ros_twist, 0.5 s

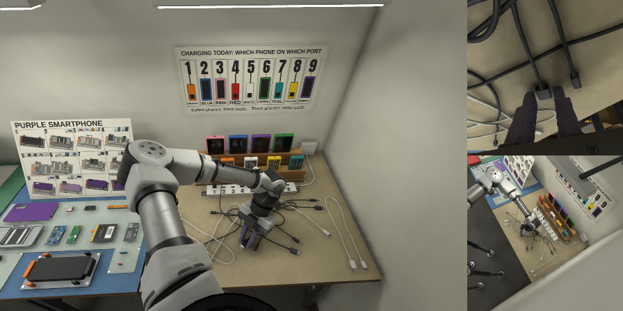R 581 -59 18, -37 35 -86, -68 -74 -1, 21. Base. Head -3 44. Camera 252 -4 724, 72 -3 -69, -5 -100 0

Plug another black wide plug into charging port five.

twist: {linear: {x: 0.000, y: 0.000, z: 0.000}, angular: {x: 0.00, y: 0.00, z: 0.00}}
gripper: {position: 0.000}
cmd_vel: {linear: {x: 0.000, y: 0.000}, angular: {z: 0.000}}
head: {pan: 0.00, tilt: 0.00}
